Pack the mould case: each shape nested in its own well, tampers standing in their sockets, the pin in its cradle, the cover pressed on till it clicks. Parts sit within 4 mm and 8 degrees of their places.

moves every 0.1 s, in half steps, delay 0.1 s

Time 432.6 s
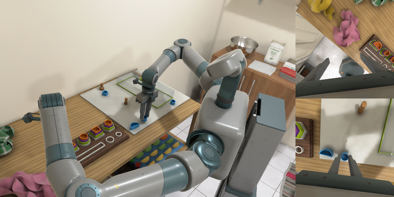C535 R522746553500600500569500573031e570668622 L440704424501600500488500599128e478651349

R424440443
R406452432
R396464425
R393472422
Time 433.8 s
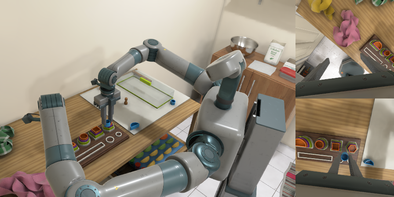C535 R471732517501600500569499573031e523658586 L440704423501600500488500599128e478652349

R394500426
R403504432
R422510444e457514414
R443516460e469512433
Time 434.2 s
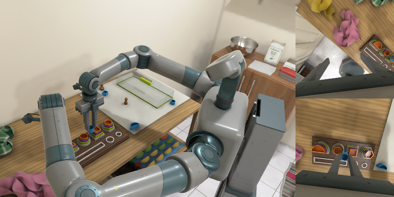C535 R453732504501600500569499573031e512660568 L440704423501600500488500599128e478652349

R469514479
R487508493
hold
hold
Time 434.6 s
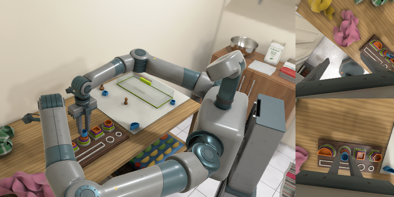C535 R447734500500600500569500573031e508661560 L440704423501600500488500599128e478652349

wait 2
R503502503
R503506503
R503510503
R501512501
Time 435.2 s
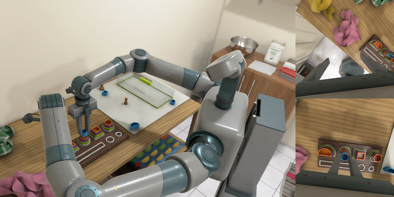C535 R447735500500600500569500573031e508661560 L440704423501600500488500599128e478652349

R501516501
R501518501
R503518500
R503516500
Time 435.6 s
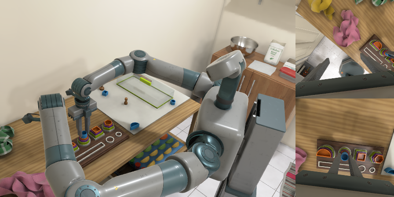C535 R447737500500600500569500573031e508663560 L440704423501600500488500599128e478652349

R504514502
R504510502
hold
hold
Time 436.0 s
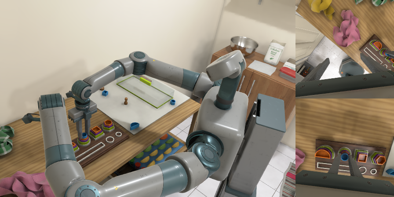C535 R447740500500600500569500573031e508665560 L440704423501600500488500599128e478652349

hold
R501498501500500500510
R501498501500500500509
hold
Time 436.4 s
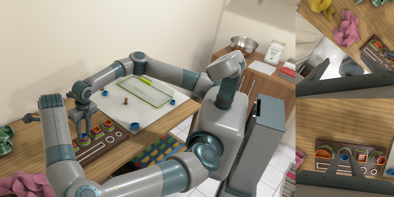C535 R447741500500600500569500573041e508665560 L440704423501600500488500599128e478652349

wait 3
R503476503
R504458507
R506450527501498501500
R508458553500494500504
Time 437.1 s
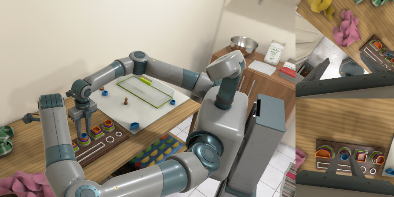C535 R447738501500600500569500573040e508664560 L440704423501600500488500599128e478652349

R513472587500492500500e527484557
R514484611500490500500
R516494625500490500500
R518500629500490500500
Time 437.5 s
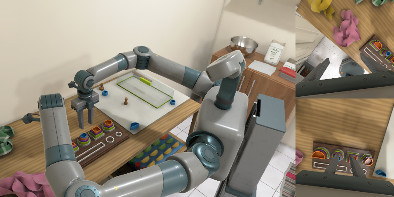C535 R448732513500600500566500575044e512660569 L440704423501600500488500599128e478652349

R518504632500488500500
R518508632500488500500e549510575
R518510632500488500500e549510569
R518512632500490500500e551510565
